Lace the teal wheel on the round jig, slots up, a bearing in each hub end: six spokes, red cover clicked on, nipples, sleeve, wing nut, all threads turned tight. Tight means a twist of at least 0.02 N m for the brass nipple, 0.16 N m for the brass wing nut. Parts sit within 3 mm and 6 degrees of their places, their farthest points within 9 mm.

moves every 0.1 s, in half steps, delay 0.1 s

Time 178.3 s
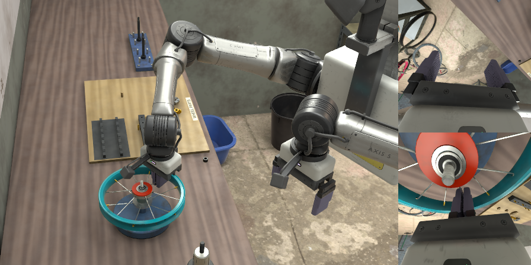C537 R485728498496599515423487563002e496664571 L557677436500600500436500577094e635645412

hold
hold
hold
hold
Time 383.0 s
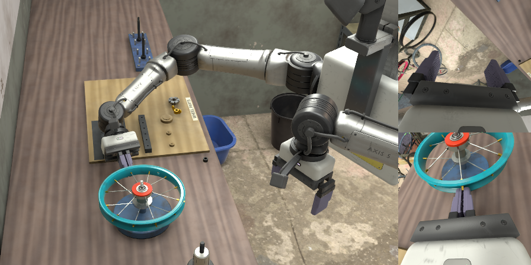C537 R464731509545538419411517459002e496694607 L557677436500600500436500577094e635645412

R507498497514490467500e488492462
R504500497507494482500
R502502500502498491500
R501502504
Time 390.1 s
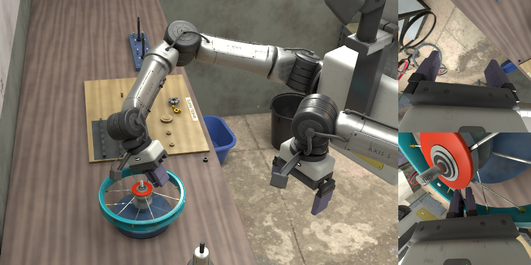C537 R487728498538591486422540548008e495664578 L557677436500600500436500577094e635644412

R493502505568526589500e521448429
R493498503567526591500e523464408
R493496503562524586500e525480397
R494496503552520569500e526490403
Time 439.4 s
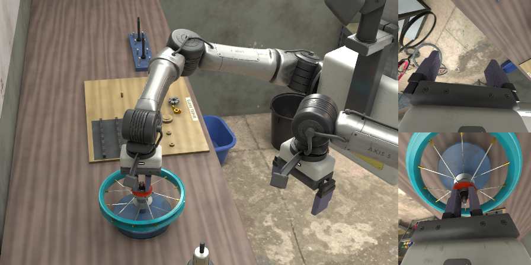C537 R475719484499600499400499497024e497667562 L557677436500600500436500577094e635645412

hold
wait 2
R500494500
R500486500
R500470500
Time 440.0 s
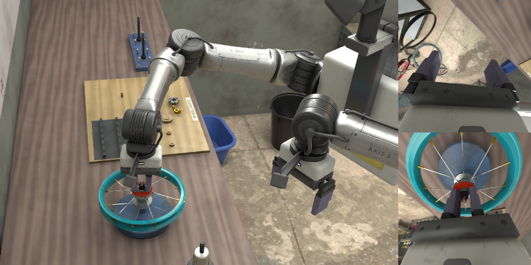C537 R475718484499600499400499497022e497666562 L557677436500600500436500577094e635645412

R500456502e506474501
R504456520500502500500
R506470544500506500500
R511494579500510500500
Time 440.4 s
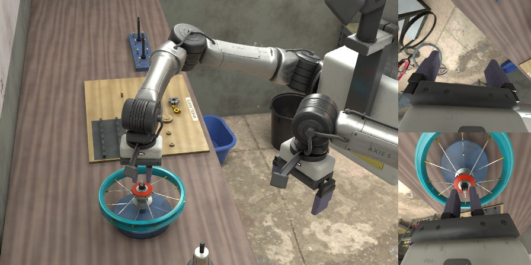C537 R475711486499600499400499498022e497662567 L557677435500600500436500577094e635645412

R515510607502512500500
R518522623502512498500
R518524625500512498500
R518524625500514500500e512516626
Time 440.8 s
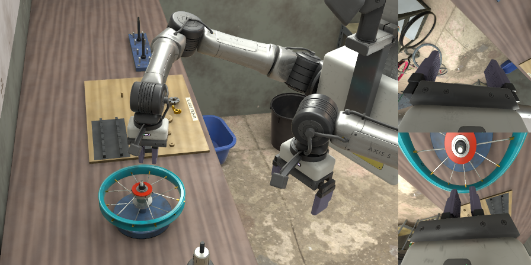C537 R478713508500600499400500506022e496664591 L557677436500600500436500577094e635645412

R518524625502514500500
R520524624502514500500
R521524626500514498500
R519524627500514498500
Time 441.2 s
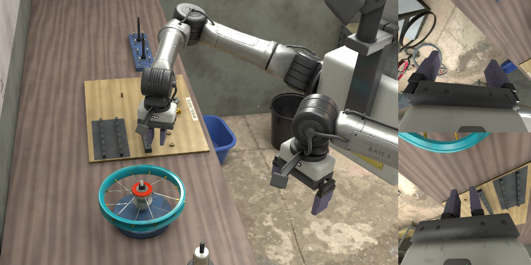C537 R482717533499600500401499516022e502670617 L557677436500600500436500577094e635645412

R519524627502512500500
R518524625502512500500
R520524624502514500500
R520524622500514500500
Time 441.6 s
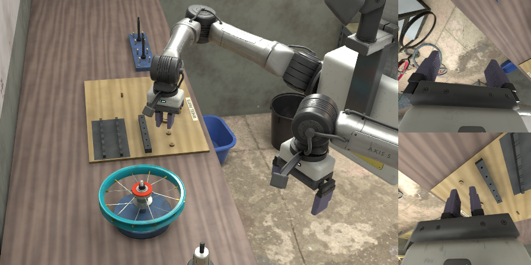C537 R486722559500600499403500525022e514682640 L557677436500600500436500577094e635645412

R518524623500514500500
R517522619502512500500e586572575
R517520611502512500500e586568565
R514518595500510498500e577560548
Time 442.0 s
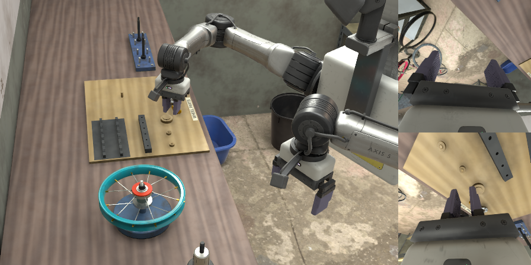C537 R490727584499600500406499534022e532697656 L557677436500600500436500577094e635645412

R512516581502510498500e564538536
R508512560e550518529
R506508542502504500500e537502521
R503504524e521492512
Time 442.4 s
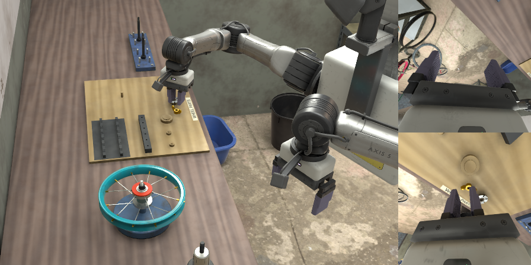C537 R493730600500600500408500540022e543702662 L557677436500600500436500577094e635645412

R500502512500502500500e512490508
hold
hold
hold
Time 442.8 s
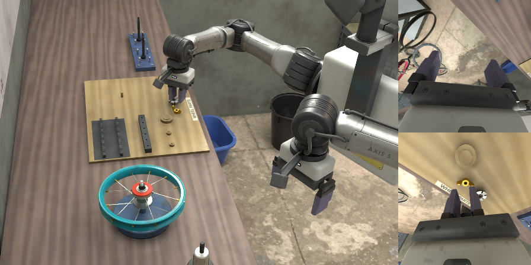C537 R493730602500600500409500541022e544701663 L557677436500600500436500577094e635645412

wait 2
R500500500500496500500
R500500500500490500500
R500504500500478500500
R500506500500464500500
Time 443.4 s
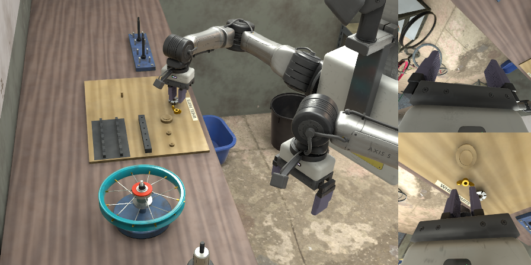C537 R493730602500600500407500536022e544700663 L557677436500600500436500577094e635645412

R500510500500446500500
R498510500500432500500e502504502
R498512502500424500500e500504498
R498512502500424500500e505502503
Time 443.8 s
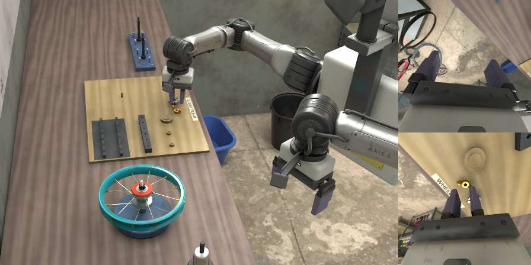C537 R493732602500600500400500496022e545701664 L557677436500600500436500577094e635645412

R500512502500424502500e504502501
R500512500500424502500e502502500
R500516500500428500500
R500518500502438500500
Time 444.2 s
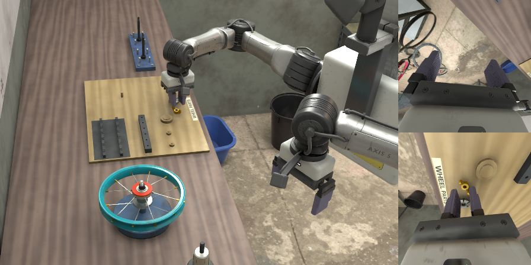C537 R493735602499600500417499445022e545701664 L557677436500600500436500577094e635644412

R500522502502458500500
R500524500500480500500
R500520500
R500512500500500500478
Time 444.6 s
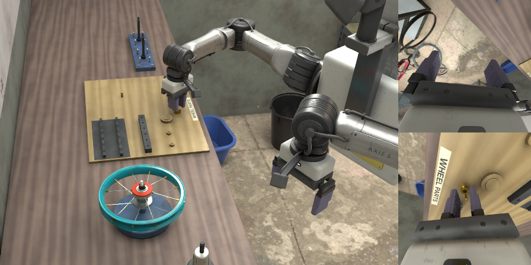C537 R492740602500600500433500426022e546700664 L557677436500600500436500577094e635644412

R498504500500500500500
hold
hold
hold
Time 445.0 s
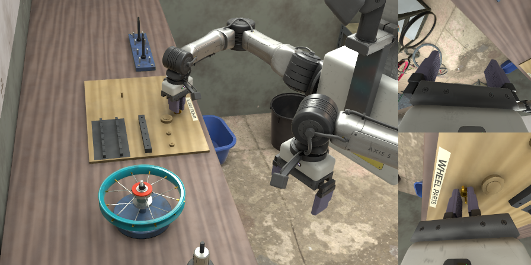C537 R492741602500600500433500425006e546700664 L557677436500600500436500577094e635644412

hold
hold
hold
R500494500
R502486498
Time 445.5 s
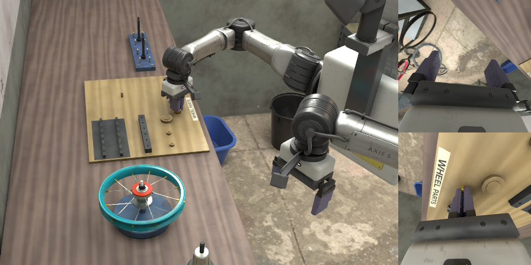C537 R492740602500600500433500426003e546700664 L557677436500600500436500577094e635644412

R500476490
R497468474e475496488
R490464439e443484470
R484462405
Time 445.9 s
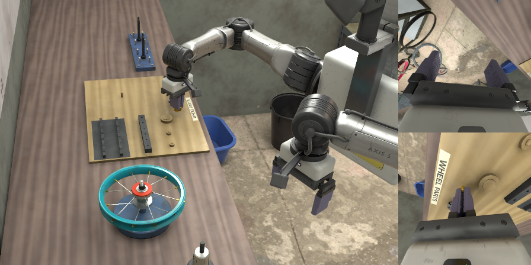C537 R492735599500600500433500426003e540698661 L558677436500600500436500577094e635645412

R481464381
R482466375
R482466375
R482466375
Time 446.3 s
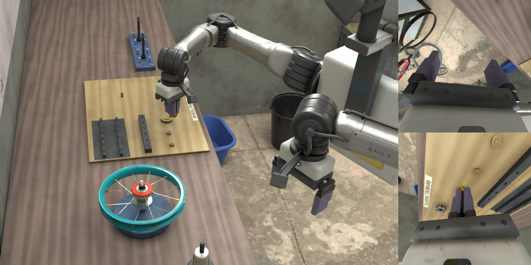C537 R488727572500600501433500426003e519687646 L557677436500600500436500577094e635645412

R481466373
R481466373e431442397
R482466375e440442391
R480464376e447452384
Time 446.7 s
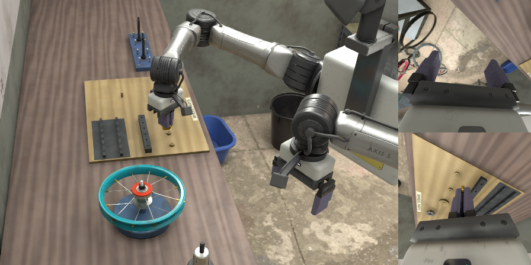C537 R484720546500600501433500426003e504676624 L557677436500600500436500577094e635645412

R482466375e455462382
R482466375e465466381
R482464375e475466381
R482466375e484466377
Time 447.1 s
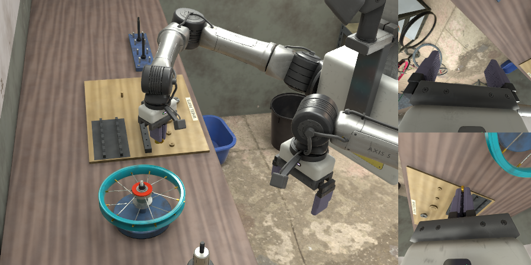C537 R480713520500600501433501426003e496668599 L557677436500600500436500577094e635644412

R482466375
R482466377
R484470385
R484476399
